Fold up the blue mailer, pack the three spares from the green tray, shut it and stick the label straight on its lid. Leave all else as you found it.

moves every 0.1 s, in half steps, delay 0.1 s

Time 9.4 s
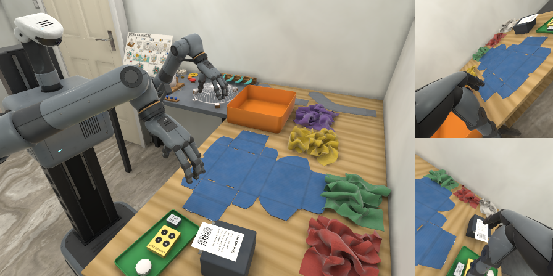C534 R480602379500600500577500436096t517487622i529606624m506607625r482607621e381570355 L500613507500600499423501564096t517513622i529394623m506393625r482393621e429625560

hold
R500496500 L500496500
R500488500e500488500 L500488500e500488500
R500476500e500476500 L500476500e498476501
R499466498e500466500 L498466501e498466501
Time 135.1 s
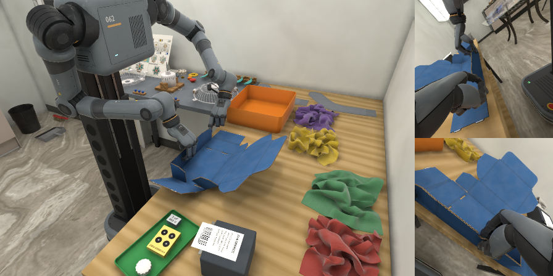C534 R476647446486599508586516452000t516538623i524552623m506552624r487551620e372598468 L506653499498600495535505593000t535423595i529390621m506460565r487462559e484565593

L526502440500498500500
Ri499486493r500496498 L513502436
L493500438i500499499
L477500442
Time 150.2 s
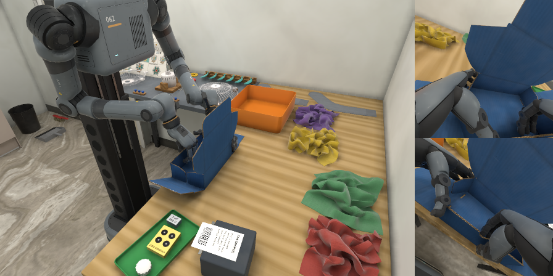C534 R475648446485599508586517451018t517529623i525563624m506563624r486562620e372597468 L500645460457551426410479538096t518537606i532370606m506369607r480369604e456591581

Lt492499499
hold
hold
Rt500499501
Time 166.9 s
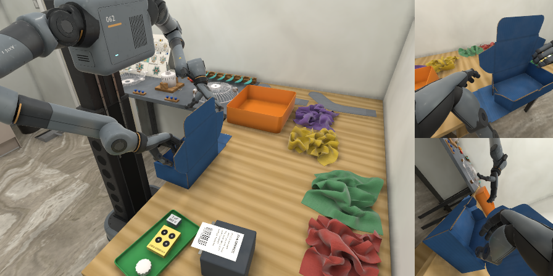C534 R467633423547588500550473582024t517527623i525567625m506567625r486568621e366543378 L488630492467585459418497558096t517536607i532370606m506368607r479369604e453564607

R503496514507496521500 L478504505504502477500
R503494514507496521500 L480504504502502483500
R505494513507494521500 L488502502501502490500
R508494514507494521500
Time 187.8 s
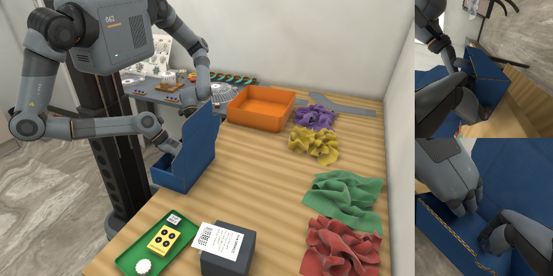C534 R472654436504600501595496468000t516543622i524551625m506549624r487552621e361592419 L485651459549582471548502588019t517467622i526430625m506433624r486437621e487581576

L510502506487498500500t502484494i499515496r500505498e480500518
L512502505487500500500e490498515
L512502505487500500500t503482494i499518495m500509497e493496513
L510500506486498503500e497494511
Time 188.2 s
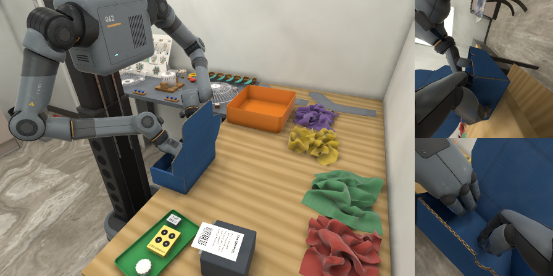C534 R472654436505600501595496468000t516543622i524551625m506549624r487552621e362592419 L486651459548579463547512587017t517465621i525431625m506433625r486435621e483581579

L509500504486498503500t503482493m500508497r501507498e500492509
L508500502486498503500t503482493i499514496m500508497r501508497e506492506
L507500501485498506500t503482493m500507498r501509497
L507500501486500508500t503482493m500507498
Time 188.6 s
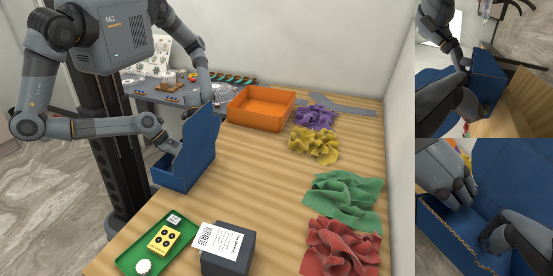C534 R473654436505600500595496468000t516543622i524551625m506549624r487552621e361592419 L487651460547576455546522586005t517460620i525440623m506437623r486435621e484579581

L507500501486498508500t503481492i499510497m500508498
L509500500489498506500t504479491i499512496m500509497r501511496
Lt504478490m500510496
Lt505477489i499513495
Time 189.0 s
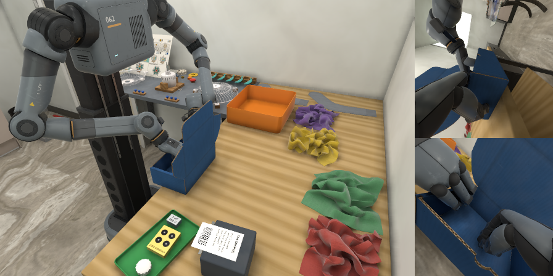C534 R473654436505600501595496468000t516543622i524551625m506549624r487552621e361592419 L486651460543575449545531584004t516460621i525441624m506437624r486433622e487577581

hold
Lt505476489i499513495m500511496r501513495
L509502500t505479491i499512496m500510497r501512495
L509508500496498500500t505482493i499509497m500509497r501512496
R495518496 L509514500t504485494i499508497m500508497r501511496
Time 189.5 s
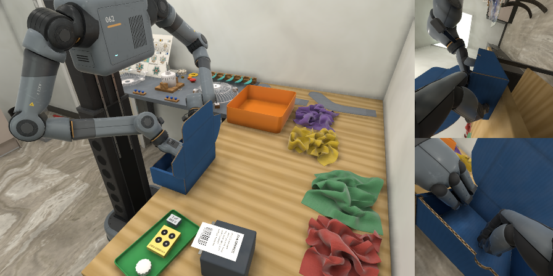C534 R473654436505600501595496468000t516543622i524551625m506549624r487552621e361592419 L486651460543574449546531583004t516460621i525441624m506438625r486434622e487577581

L509520500t504487495i500506498m500507497
L509524500t504488496i500505498
R497518495 L510528501t503487496i499508497m500506498r500505498
L510530501t504488496
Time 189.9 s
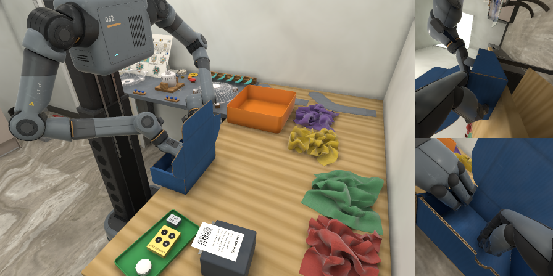C534 R472654436505600500595495468000t516544622i524552625m506550624r487552621e362592419 L486652460543573448545533583005t515460621i525441624m506438624r486433622e487578580

L510530501t504488496i499507497
L510532501m500505498r500504499
Li499507498
L510532501
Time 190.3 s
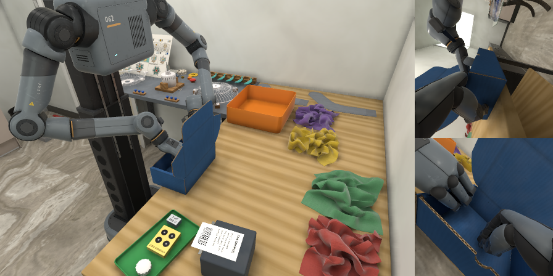C534 R472654436505600500595495468000t516544622i524552625m506550624r487552621e362592419 L486653460543573448545533583004t514460621i525442623m506437624r486432622e486578580

L510532501t505489497
hold
hold
hold
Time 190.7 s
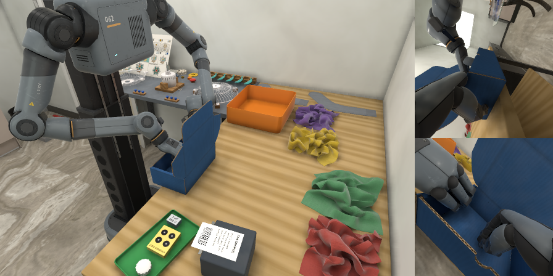C534 R472654436505600500595495468000t516544622i524552625m506550624r487552621e362592419 L486653460543574448544533583005t513461621i525442624m506437624r486432622e486578580

hold
R497484495t502514495i499490496m500497498r500501500 L508528502
R499450494t501501499i500502500m500508501r499509501 L508524502
R507422496t501480501i502517501m500522502r498521501 L506522503
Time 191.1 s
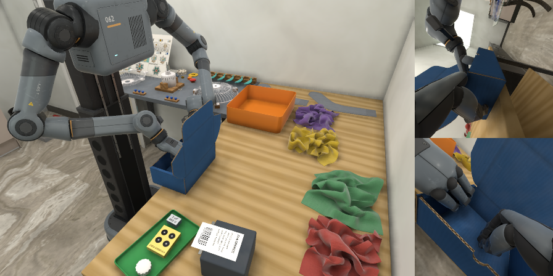C534 R472651436504600500595496468000t516543623i524552625m506550624r487552621e361592419 L486653460543574448544533583005t513461621i525442624m506438624r486432622e486578580

R506422499t501473501i503528501m500527502r498525500 L506518503
R505430497501496502500t500472501i502526500m500518500r498517500 L505516504
R507442492499490503500m500513499r499511499e509486466 L507514505
R508464482499478503500t500492500r499506500 L523512504e518492490
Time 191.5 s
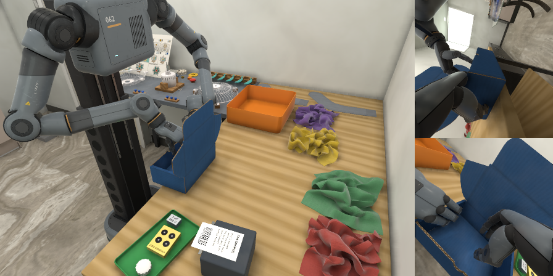C534 R472635435503600500595497470042t517518624i526578626m506575625r485577621e361591416 L486653460543574448545533583005t513460621i525441624m506437624r486432622e486578580

R511484474499470503500i500501499 L542512502501498497500e533484485
R511494471501464502500 L556512502501496497500e538480482
R513496470501464502500 L558510502e537478480
R511498471501464502500 L561510503
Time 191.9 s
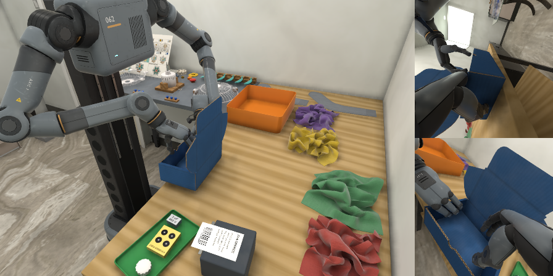C534 R474631430502600500600498493052t517513624i527581625m506581625r484581621e363584404 L494653460543574448544533584005t515460621i525440624m506437624r486434621e492575578

R511498471501464502500 L558510502500498500500t502492498i499507498m500504499r500502499
R510498472499462503500 L554508503500496500500t501498499i500502499m500501499r500501500
R510498472499464503500 L547508502t500501500i500499500m500499500r500499500
R510498472502464504500 L533508502t500501500i500499500m500498500r500498500
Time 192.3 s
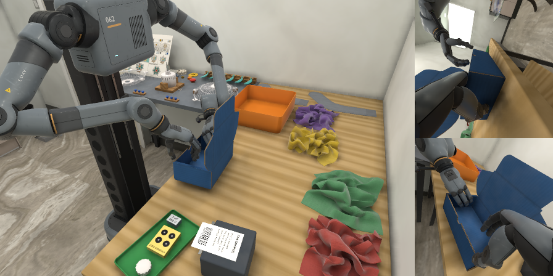C534 R476631424500600500598500521052t517513624i527581625m506581625r484581621e367573391 L504653461544574449543533584006t514460621i525440624m506437624r486434621e499569574

R509498470502464504500 Lt500502500i500499500m500498500r500497500
R511496469501464502500 Lt500502500i500498500m500498500r500497500
R508498473499466503500 Lt500503500i500497500m500497500r500497500
R506498485501480502500 Lm500499500r500499500
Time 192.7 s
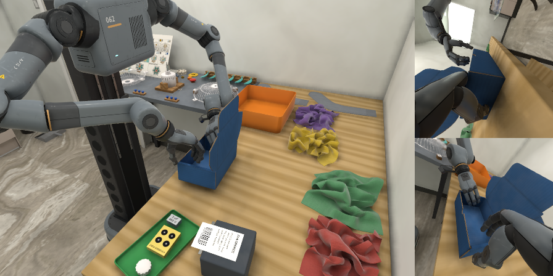C534 R478630417499600500588501547052t517513624i527581625m506581625r484581621e374561381 L507654461544574449542533585010t514463621i525437624m506435624r485431621e501567573

R503500496501494502500 Li500498500r500502500
Lm500501500
R500500500500500500500
Lr500501500
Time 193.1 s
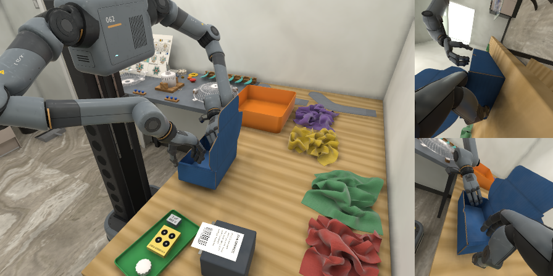C534 R478630416498600500585502552052t517513624i527581625m506581625r484581621e376558379 L507654461544574449542533585014t514464621i525435624m506434624r486432621e501567573

hold
hold
L501474502i500501499
L501442502
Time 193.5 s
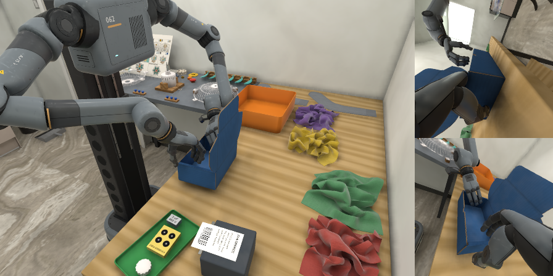C534 R478630416498600500585502552052t517513624i527581625m506581625r484581621e376558379 L507653461544575450542532585014t514464621i525435624m506434624r486432621e501567573

R501500502 L499424498t501502501
L497424499t501506501i500497501m500498500r500498500
L497430504502496504500t501513502i501491501m500492500r499493500
L498442513508492510500t501518501i501486501m500486500r499489500
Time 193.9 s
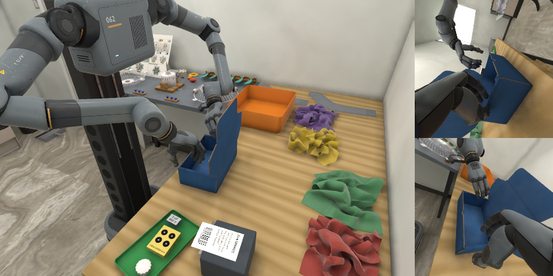C534 R478630416498600500585502552052t517513624i527581625m506581625r484581621e376558379 L507637461544574450542532585018t515468622i525434624m506433624r486432621e502561579

L501454522511488517500t501521501i502483500m500483500r499485500
L501466531514482522500t501521500i502482500m500482500r498483500e470494537
L500472534515480524500t501521500i502481500m500482500r498483500e466500537
L501472536517480523500t501517501i502482500m500482500r498482500
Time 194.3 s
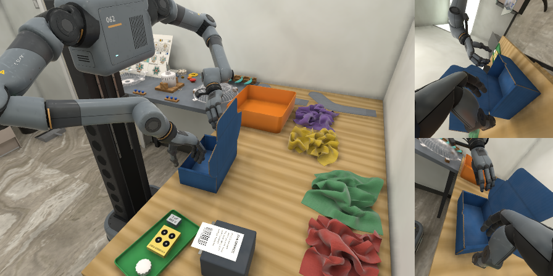C534 R478630416498600500585502552052t517513624i527581625m506581625r484581621e376558379 L507628467538584462528528592062t516492624i527414625m506413625r484414622e497557587

L501470536517482523500t500513500
L502472533515482524500e485486519
L504472532516480525500e486490517
L503472535518480524500t500501500e492484514
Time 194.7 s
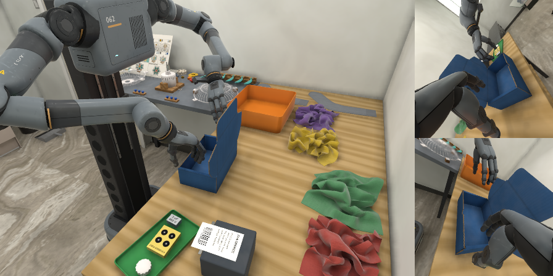C534 R478630416498600500585502552052t517513624i527581625m506581625r484581621e376558379 L507622476526594478510520598093t516507624i529399625m506398625r483399622e492555593

R500500500 L504470537517480523500
L504472532514482522500
L503484519510488515500
hold
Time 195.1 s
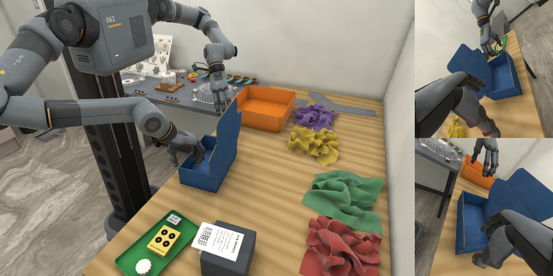C534 R478630416498600500585502552052t517513624i527581625m506581625r484581621e376558379 L508617483512599493495508600093t516508623i529399625m506398625r483399622e491550596

hold
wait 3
Rt500499500i500502501m500501500
Rt500494500i501508501m500504500r501494498
Rt500485501i502516501m500513501r502477488
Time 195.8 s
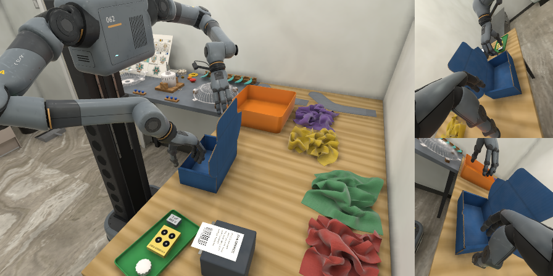C534 R478630416498600500585502552053t517512624i527582625m506581625r484581621e376558379 L508616484512599494494507600093t516508623i529399625m506398625r483399622e492549595

Rt500479499i502518499m500521500r503460466
Rt500481498i502517498m500521500r502466452
Rm500514499r501483459
Rr500497481
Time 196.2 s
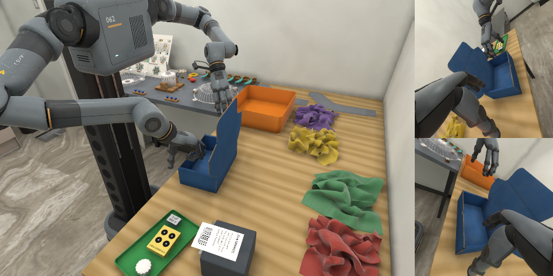C534 R478630416498600500585502552096t517490623i529603624m506603626r487540581e376558379 L508616484512599494494507600093t516508623i529399625m506398625r483399622e492549595

Rt500498499r500499494
Rr500500497
R497500486500508500500t500504501i499491501m500495499
R489498458500522500500t500510502i499485501m500489500
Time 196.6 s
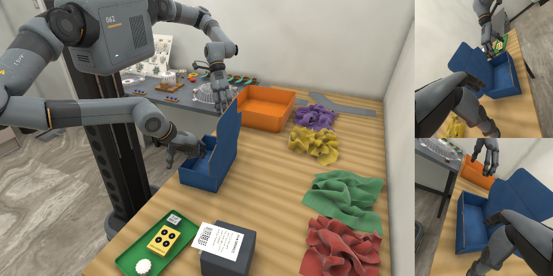C534 R478630416498600500586502551096t517488622i529606624m506606625r487540568e376558379 L508616484512599494494507600093t516508623i529399625m506398625r483399622e492549595

R483498439499532498500t500515502i499486501m500489500
R481498433499534498500t500514501i500496500m500488500
R482498434500534500500t500504500i500496500m500495500
R485500435500536500500t500503500m500495500
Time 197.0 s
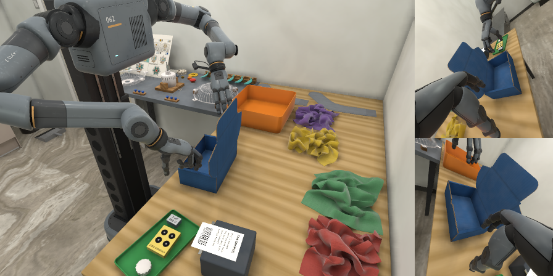C534 R475629403499600500595501530073t517503624i528592625m506593625r487540567e369554380 L508616484512599494494507600093t516508623i529399625m506398625r483399622e492549595

R485500435499536498500t500503500i500498500m500499500
R484498433497534499500t500510500i500497500m500496500r500500498
R482498434498534501500t500499500i500499500m500499500r500500499
R482498434500534500500t500506500i500496500m500495500r500500499
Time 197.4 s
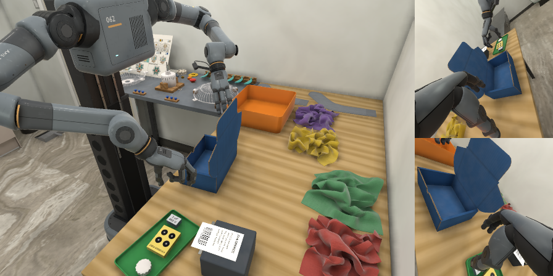C534 R471629389499600500600501504064t517508624i527588625m506589625r487540566e363552381 L508616484511599494494507600093t516508623i529399625m506398625r483399622e492549595

R484498433499536498500t500497500i500501500m500499500r500500501
R484498433497536499500
R483500436498534501500m500502500
R483500436500534500500
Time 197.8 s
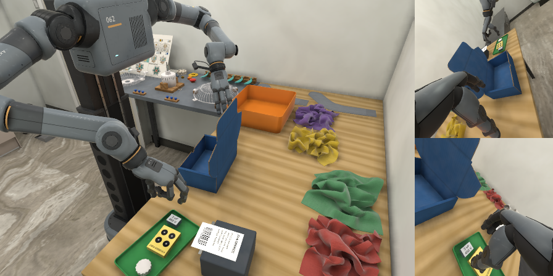C534 R468628374499600500597501477065t517506624i527588625m506588625r487540566e358553384 L508616484511599494494507600093t516508623i529399625m506398625r483399622e492549595

R485500435499536498500m500501500
R482498434497534499500
R487498450500526500500
R494500476500512500500
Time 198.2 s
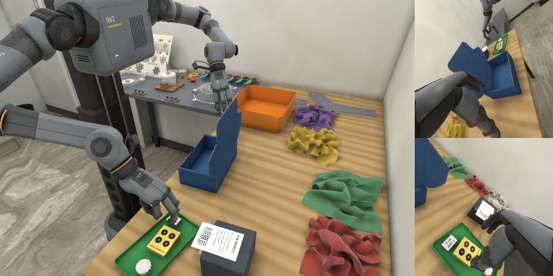C534 R464628360500600500588500453066t517506624i527588625m506589625r487540567e356556386 L508616484512599494494507600093t516508623i529399625m506398625r483399622e492549595

R500500496
hold
hold
hold
R501536502t500499500
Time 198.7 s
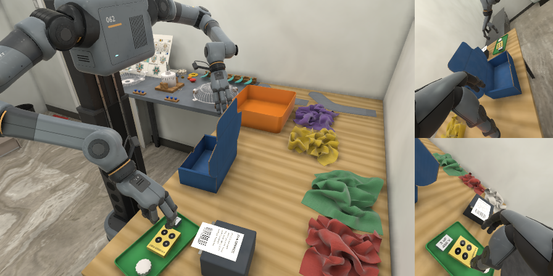C534 R464628359500600500587500451067t517505624i527588625m506589625r487540567e356556386 L508616484512599494494507600093t516508623i529399625m506398625r483399622e492549595

R501572502500502500500t500503500i500498500m500498500r500500499
R501584502t500500499i500499500m500499500r500500501 L500500500
R501578502t500504500i500498500m500498500r500500499
R499564503t500499500i500501500m500501500r500500501
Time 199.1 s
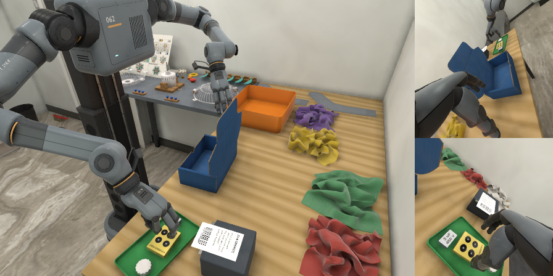C534 R464640359500600501587500450064t517507624i527587625m506588625r487540566e359565389 L508616484512599494494507600093t516508623i529399625m506398625r483399622e492549595

R500550500
R500538500t500498500m500501500
R500530500
R498518501
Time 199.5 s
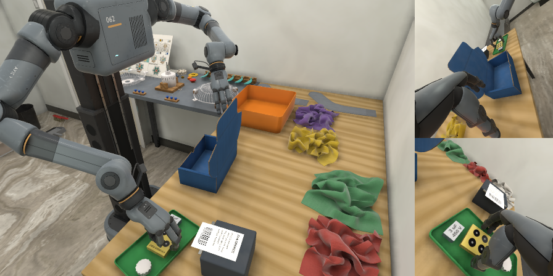C534 R464652359500600500587500450065t517506624i527588625m506588625r487540567e361572393 L508616484512599494494507600093t516508623i529399625m506398625r483399622e492549596

hold
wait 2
Rt500502500i500498500m500497500
Rt500504500i500496500m500495500
Ri500495500
